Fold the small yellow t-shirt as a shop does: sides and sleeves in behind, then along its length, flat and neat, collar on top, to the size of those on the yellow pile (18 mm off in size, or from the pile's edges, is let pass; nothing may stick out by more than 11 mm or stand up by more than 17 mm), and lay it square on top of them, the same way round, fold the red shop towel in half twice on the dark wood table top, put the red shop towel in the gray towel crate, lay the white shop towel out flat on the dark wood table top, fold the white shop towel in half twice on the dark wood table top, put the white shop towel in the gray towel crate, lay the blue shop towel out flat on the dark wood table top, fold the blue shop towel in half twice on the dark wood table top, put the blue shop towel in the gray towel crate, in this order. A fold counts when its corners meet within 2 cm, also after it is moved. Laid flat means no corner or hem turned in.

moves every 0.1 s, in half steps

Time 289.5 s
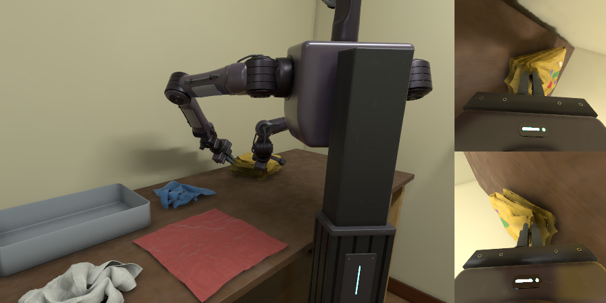C514 R540604586509561579468576444005e604529539 L506604605552563557532424556006e460512506

hold
hold
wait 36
R503500496505500497500 L503500496504500499500
R505502495507500495500e494514489 L503502494507500495500
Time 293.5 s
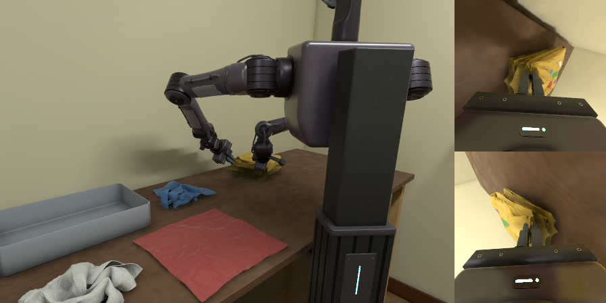C514 R540605585510560580469578446005e603530539 L507605605553562558531422555006e460512505

R505502493509500496500 L503504493509500496500
R505504493509502496500e496518489 L503502494509500496500
R503504493509500496500e496516489 L503504493509500496500
R505504493507500495500e496512491 L503502494509500496500
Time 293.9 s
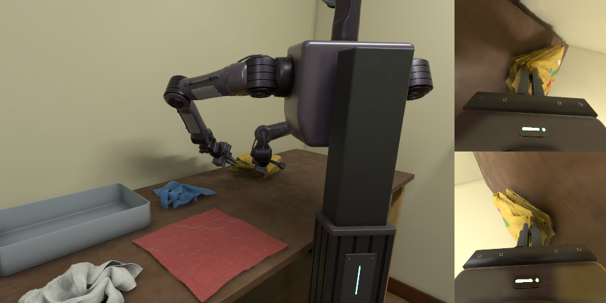C514 R541606585512554583472582451005e603534537 L507606604555556562528418549006e459515504

hold
R503498496502500500500
R502498498502500500500 L500498498
R504498499
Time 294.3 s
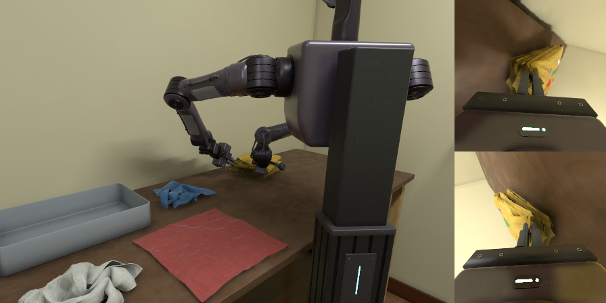C514 R541606584513553584472583452005e603535536 L507606604556555562528417548006e459516503

hold
hold
hold
R504496499
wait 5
R504496499500500500510 L504496499500500500504
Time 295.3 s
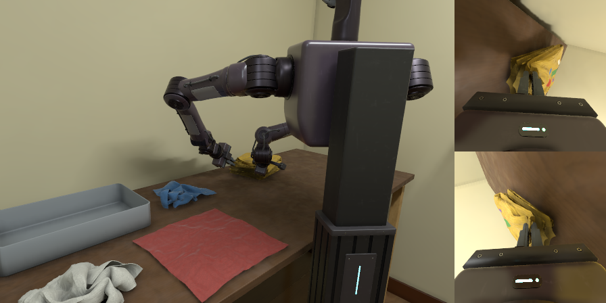C514 R541606585513553584472583452005e603535536 L507606604556555562528417548006e459516503

R504494499500500500515e506502501 L506492501500500500514
R506492501e510504502 L506490503
R506492501e507504503 L504492503
hold
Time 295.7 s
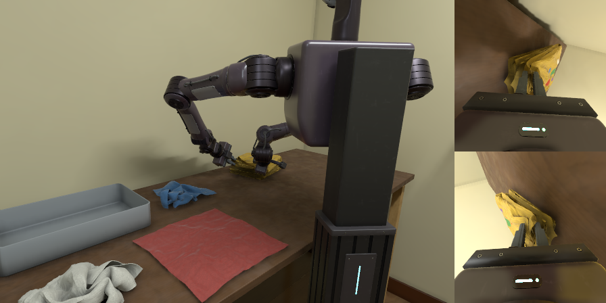C514 R542605585513553584472583452020e605536537 L507605605556555562528417549018e459515504

R502496498 L502496498
hold
hold
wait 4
R500498492 L499498494
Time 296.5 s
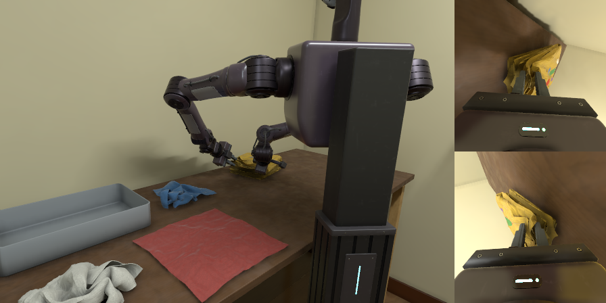C514 R542605585513553584472583452020e605536537 L507605605556555562528417548020e459515504

R496496487e499506494 L496496487
R493494482e502512492 L494494480
R494494478e500512492 L492492478
R492492478e498512491 L492492480
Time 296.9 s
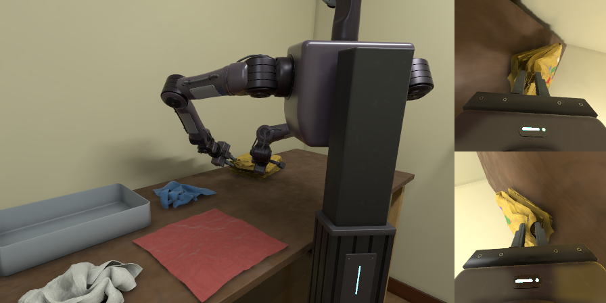C514 R540604582513553584472583452020e606538535 L505604601556555562528417549020e458514501

R494490480e497510493 L493490482
R495490485495500503500e505510497 L495490485495502503500
R495490485489500506500e512508500 L494488487489500506500
R496486487484500509500e518510501 L496486487484500509500
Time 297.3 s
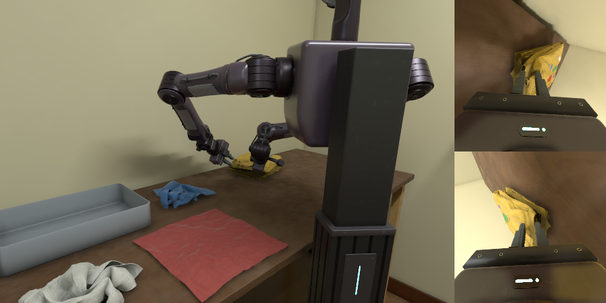C514 R538602579511558581470579447020e608542534 L504602598554560559530421553020e456511498

R496484487482500511500e522514500 L494484487482500511500
R496482487482500511500e521516498 L494482487481500513500
R496478487482500511500e518518493 L496478487481500513500
R496476487482500511500e516522489 L498476489480500510500
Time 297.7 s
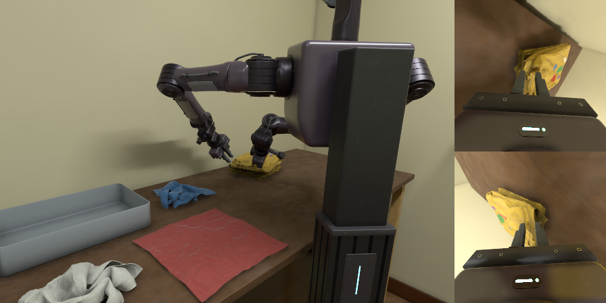C514 R537598576506570571464568436020e613546533 L502598596548572550536432563020e455505498

R498474489484500511500e515524485 L500474492482500511500
R499476494486500510500e509520485 L501476494484502509500
R503482496491500506500e504514489 L499482494489500506500
R503490496495500503500 L499490496495500503500
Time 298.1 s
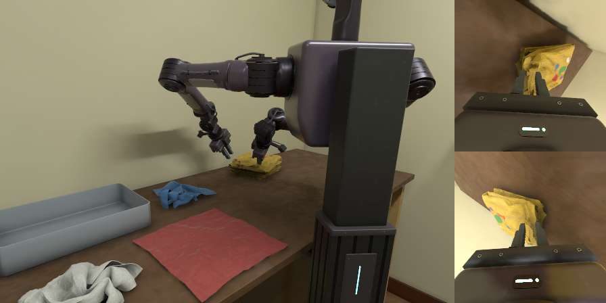C514 R536594575501577564460559430020e616552529 L502594595544579542540441570020e456501500

hold
L502498498
hold
hold
hold
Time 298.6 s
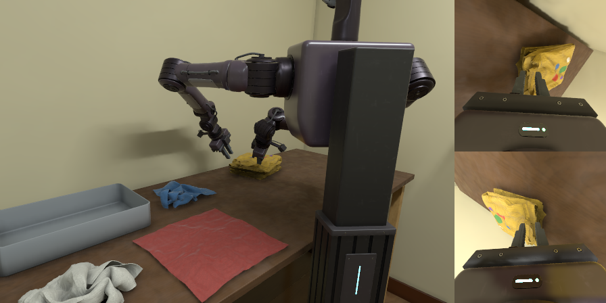C514 R536594575501577564460559430020e616552529 L502594595544579542540441570020e456501500

hold
L504498499
hold
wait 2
R503496507495498503500 L503494494494494501500
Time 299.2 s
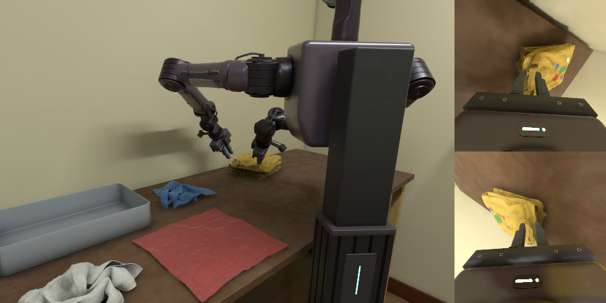C514 R536594575501577564460559430020e616552529 L502594595544579542540441570020e456501500

R503494517491496504500 L504490491489490502497
R505492527486494508500 L506484489485484501500
R506488534482492511497 L509480487480480500500
R506486534482490511500 L509480485477478502500
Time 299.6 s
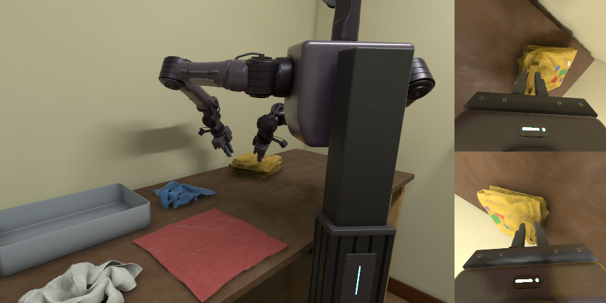C514 R537592581494583556460549423020e618550532 L503591593539584537532450580017e457499501

R508486530482490511500 L507480485477478502500e511482518
R509484528482490511500 L507480485478478500500e512478521
R509484526482490511500 L509480485478478500497e512484521
R511482527482490511497 L509480483477476502500
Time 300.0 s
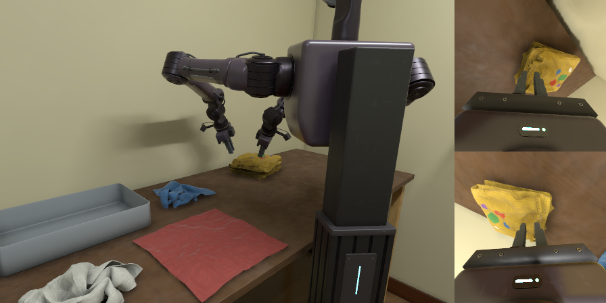C514 R538590588484589543463535414017e621546535 L504587590533590529517464592014e458495504

R513484525480490510496 L509480483477478502500
R512482523480490510500 L509478487477478502500
R513482519482490511500 L509480487477478502497
R513482517482490511500 L511480486477478502500
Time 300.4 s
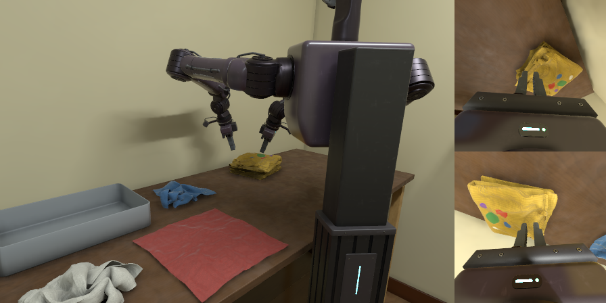C514 R540586594474593527468518407013e621542538 L506583588528594518501481598011e461492508

R515480517482492511497 L511480486477478502500
R515480515482492511500 L511478486478478500500
R516480511482490511500e505452527 L509478485480476500500
R518480512487494504500e512440533 L508480489487474502500
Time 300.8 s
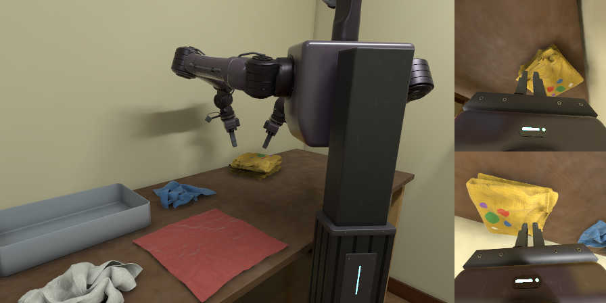C514 R543583597465593512474502403010e622536543 L507579585526596507483498599011e464490512

R522478514494502497500e512438531 L510480492494472501497
R524478511497504495500e511442527 L510480490498470500500
R527476509499504494503e510444522 L510478492500468500500
R529476508499504494503e506446520 L511478494500468500500
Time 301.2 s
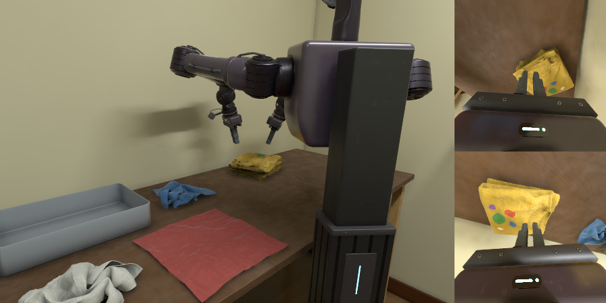C514 R547579600467594509473500404010e626524548 L509575584524597509464500593011e463490510

R529476506497504493497e510448514 L511478494500468502500
R532478502497504493500e512450512 L511480494500468502500
R535476501497504493500e512452511 L509480496500468500500
R533474498497502493500e513452507 L509478496500470500500
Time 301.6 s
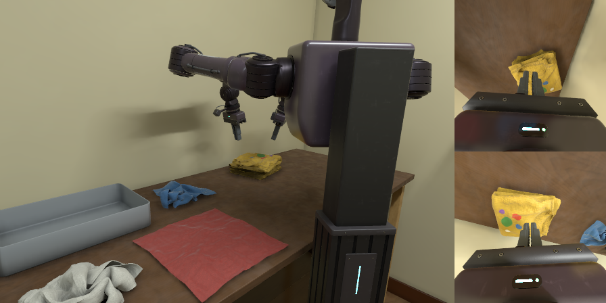C514 R554573602473596508469500405003e630513551 L511571583520597515440500580007e462489508

R535474497499502494495e513452509 L509478494500470502493
R536474495499504494500e513456507 L511480494500468502500
R538476493497504493500e511460504 L511480494500470500500
R530480492497502493500e506464501 L509484496500476500500
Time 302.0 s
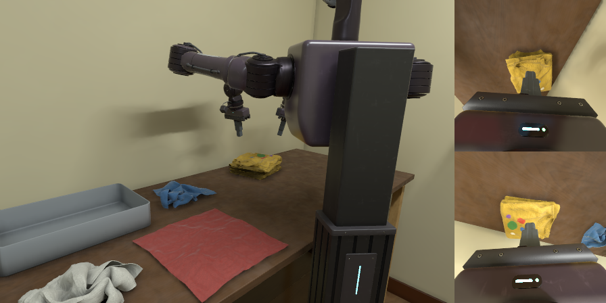C514 R561568602478597508467500406000e635504552 L513566582516597519423500564000e462488508

R522484492499502496500e506472501 L505488497500482500500
R511490494e500490500 L502492498500490500500
Re496500501
L503500496
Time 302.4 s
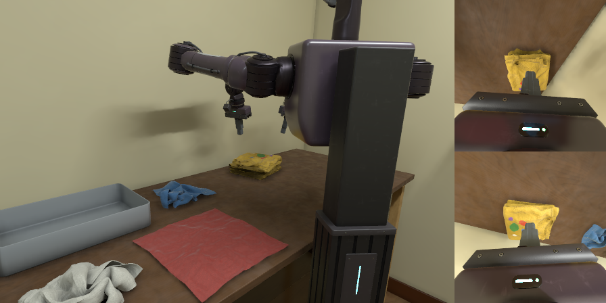C514 R564566601480598507466500406000e637500552 L513565582514597520418500557000e462488508

hold
R503498496500500500540 L502496498500500500540
R503498496500500500540 L503498496500500500540
R503498496500500500540 L503498496500500500540
R502498498500500500540 L502498498500500500540
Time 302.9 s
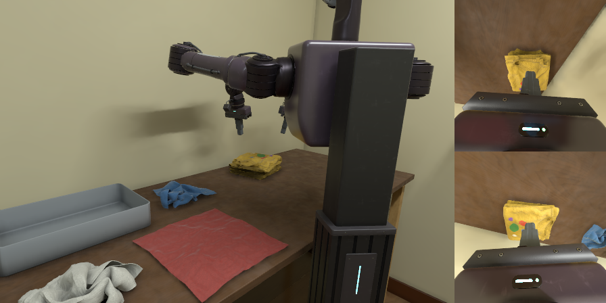C514 R564566601480598507466500406000e636500552 L513565582514597520418500557002e462488508

R502498498500500500540 L502498498500500500540
R503500496500500500540 L502498498500500500540
R503500496500500500540 L503498496500500500540
R503498496500500500540 L503498496500500500540
